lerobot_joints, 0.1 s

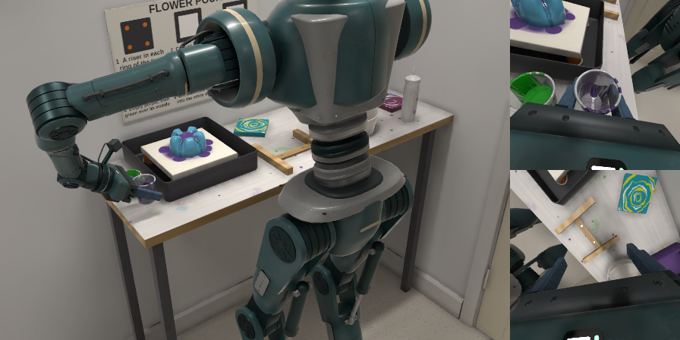R joints 88 54 -89 132 88 -85 12, 341 -164 224, 4 8 -100, 91 -41 0, 110. L joints 66 76 -115 90 -22 56 -130, 311 308 51, -5 -84 -54, -100 6 0, 49. Torso joints 461. Base. Camera -763 720 758, 71 -48 -51, -57 -82 -3
{"right_j1.pos": 88.2, "right_j2.pos": 54.2, "right_j3.pos": -89.1, "right_j4.pos": 131.5, "right_j5.pos": 87.8, "right_j6.pos": -85.5, "right_j7.pos": 11.6, "right_grip.pos": 100, "left_j1.pos": 65.5, "left_j2.pos": 76.4, "left_j3.pos": -115.0, "left_j4.pos": 90.0, "left_j5.pos": -22.0, "left_j6.pos": 56.3, "left_j7.pos": -130.1, "left_grip.pos": 44, "t1.pos": 460.9, "forward.pos": 0.0, "left.pos": 0.0, "turn_left.pos": 0.0}

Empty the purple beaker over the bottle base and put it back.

{"right_j1.pos": 88.2, "right_j2.pos": 54.2, "right_j3.pos": -89.1, "right_j4.pos": 131.5, "right_j5.pos": 87.8, "right_j6.pos": -85.4, "right_j7.pos": 11.5, "right_grip.pos": 100, "left_j1.pos": 62.3, "left_j2.pos": 73.6, "left_j3.pos": -114.5, "left_j4.pos": 86.5, "left_j5.pos": -19.6, "left_j6.pos": 55.9, "left_j7.pos": -133.4, "left_grip.pos": 43, "t1.pos": 460.8, "forward.pos": 0.0, "left.pos": 0.0, "turn_left.pos": 0.0}
